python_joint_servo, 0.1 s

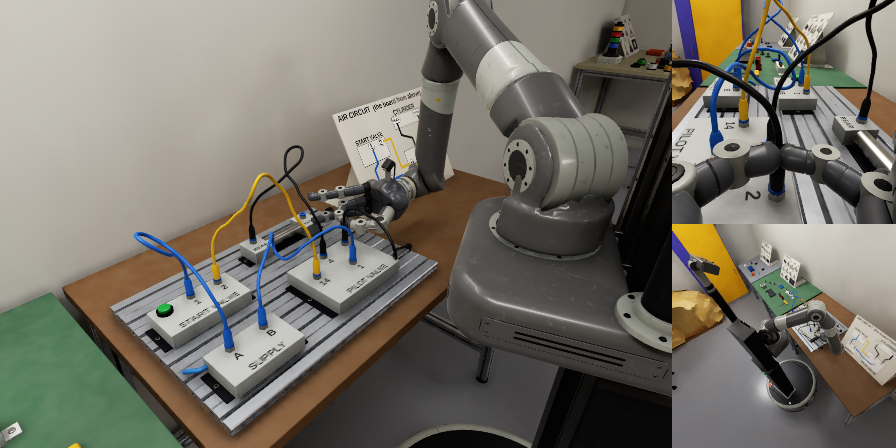R joints 56 62 -3 106 23 113 -118, 433 -167 106, 45 89 -11, 89 -45 0, 0, tips 0 -15 159, 30 103 173, 0 5 162, -30 94 176. Torso joints 781. Base. Camera 118 617 590, 34 -80 -50, -92 -39 -1
arm.servo_j([0.974, 1.087, -0.061, 1.844, 0.395, 1.969, -2.059])
arm.gripper.move(0.000)
arm.move_thumb(0.000, -0.015, 0.159)
arm.move_index(0.030, 0.103, 0.173)
arm.move_middle(0.000, 0.005, 0.162)
arm.move_ring(-0.030, 0.094, 0.176)
torso.move(0.781)
base.move(0.000, 0.000, 0.000)

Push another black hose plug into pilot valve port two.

arm.servo_j([0.972, 1.099, -0.062, 1.835, 0.398, 1.960, -2.059])
arm.move_thumb(0.000, 0.002, 0.148)
arm.move_index(0.030, 0.108, 0.170)
arm.move_middle(0.000, -0.020, 0.143)
torso.move(0.780)
